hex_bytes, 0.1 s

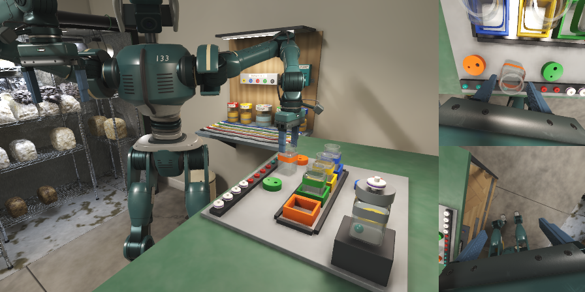R -389 74 595, 0 100 0, -100 0 5, 110. L 222 281 766, -1 100 -1, -72 -1 -69, 63. Base. Camera 390, -1 34 94, 100 3 0

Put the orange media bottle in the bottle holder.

8008008008008008000007FF8018078008008006D4800800800
